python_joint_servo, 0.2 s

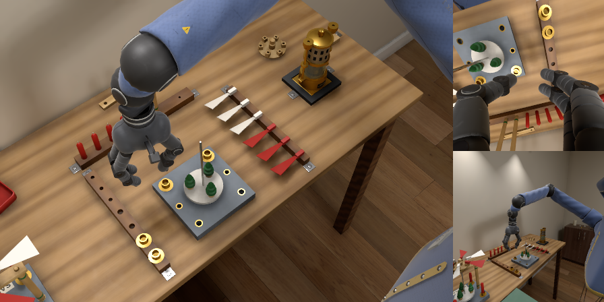R joints 122 6 -109 97 -69 29 121, 701 157 996, 0 4 -100, 48 87 3, 41, tips 0 -33 177, 15 31 178, -15 31 178. Torso joints 553. Base. Camera 192 506 1972, 35 -42 -84, -76 -64 0
arm.servo_j([2.129, 0.107, -1.895, 1.700, -1.200, 0.506, 2.114])
arm.gripper.move(0.041)
arm.move_thumb(0.000, -0.033, 0.177)
arm.move_index(0.015, 0.031, 0.178)
arm.move_middle(-0.015, 0.031, 0.178)
torso.move(0.553)
base.move(0.000, 0.000, 0.000)

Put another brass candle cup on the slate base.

arm.servo_j([2.100, 0.045, -1.864, 1.708, -1.193, 0.464, 2.191])
